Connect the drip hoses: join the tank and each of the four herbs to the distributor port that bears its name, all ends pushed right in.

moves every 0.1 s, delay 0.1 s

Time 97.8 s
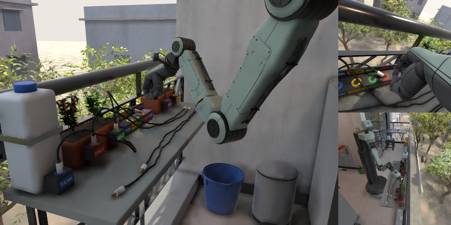C516 R481565522477597489450497587000t522549628i526562629m508552585r487549576e544567445

Rt500500499m500500496r500500497
Ri500500499
R497501498505501500500t500498500i500503500m500499500r500501500
R493502495511502500500t500493501i499509501m500500503r500500504
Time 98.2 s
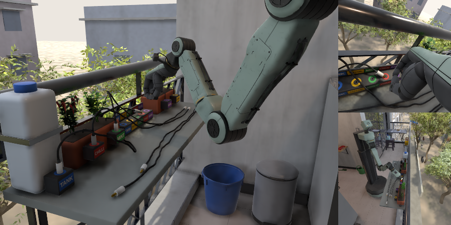C516 R481565522477597490450497587000t522547628i525563630m508552581r487549573e544567445

R489503492514503499500t500488502i498513501m500501505r500500507
R487504491516504499500t500490500m500501507
R485506492516505500500r500500503
R485507492516505500500
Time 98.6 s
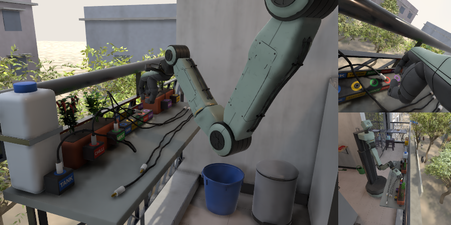C516 R476567520478597513455478586009t522536629i523576631m508553588r487549579e545571435

R486507493516505499500t501500500
R487508493515505499500
R490509496512505499500
R493509499509503500500
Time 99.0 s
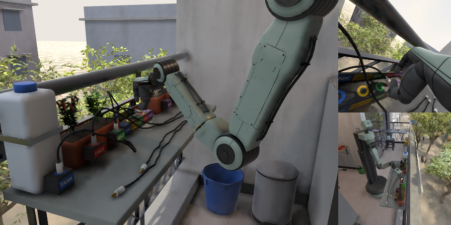C516 R470570518481591536461460583010t522536628i523577631m508553589r487549580e547576423

R496505500505501500500
R499503500
hold
R500500500
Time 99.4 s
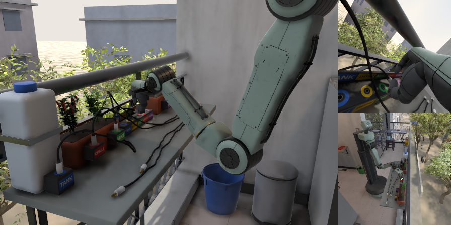C516 R469572518482589542462454581010t523536628i523577631m508553589r487549580e548577419

R500500500
R498506503500502500500
R497512506500505500500
R496514506501504499500
R497512505501502499500
